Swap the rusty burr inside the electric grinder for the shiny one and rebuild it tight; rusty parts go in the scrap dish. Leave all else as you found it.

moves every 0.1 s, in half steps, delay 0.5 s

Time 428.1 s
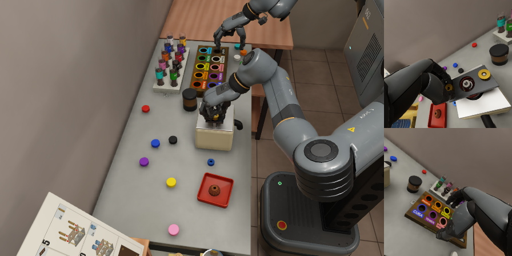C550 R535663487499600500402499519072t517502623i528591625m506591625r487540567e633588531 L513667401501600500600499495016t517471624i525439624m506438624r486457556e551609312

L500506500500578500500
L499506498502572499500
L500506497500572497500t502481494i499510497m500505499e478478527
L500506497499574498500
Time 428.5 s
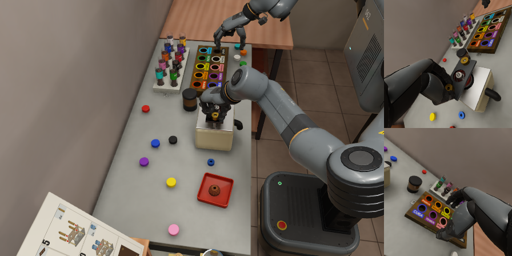C550 R535663487499600500402499519072t517502623i528591625m506591625r487540567e633588531 L514667401501600499569499428016t517471624i525439624m506438624r486457556e559600301

L502506499500578497500
L502504499500588497500
L502504499500600497500e455534563
L502504499500606497500
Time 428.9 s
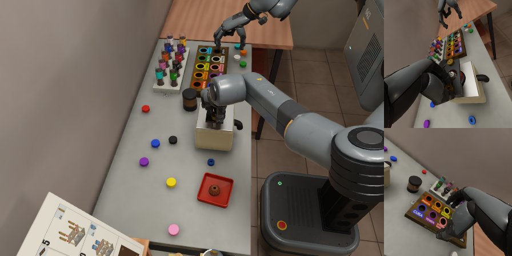C550 R536663487499600500402499519072t517502623i528591625m506591625r487540567e633588531 L514667401500600499519499402016t517471624i525439624m506439624r486457556e557591303

L502502499499608498500
R500500500 L502502499499606498500e464518584
L502502499499606498500
L502502499499588498500
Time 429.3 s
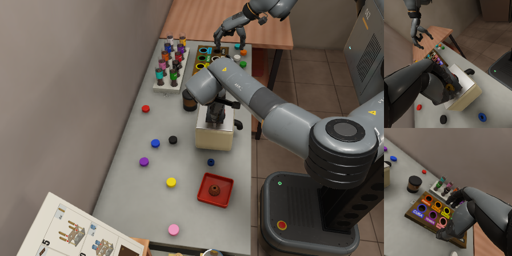C550 R535663487499600500402499519072t517502623i528591625m506591625r487540567e633588531 L514667401499600499460499408016t517471623i525439625m506438625r486457556e551594310

L502500499499566498500e487500551
L502500499500538500500
L503500500498516501500
hold
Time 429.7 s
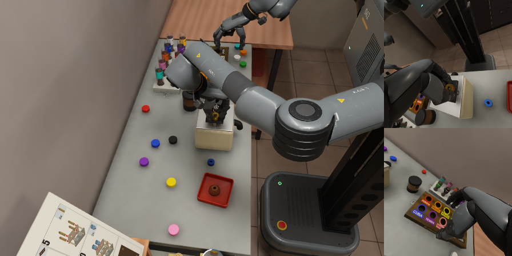C550 R535663487499600500402499519072t517502623i528591625m506591625r487540567e633588531 L514667401499600500407500464016t517471623i525439625m506438625r486457556e543599326

hold
L502502499500494500500t501485496i499509497m500504498
L502502499500490500500t500494499i500504499m500502499
L503498500500492500500t500501500i500499500m500499500
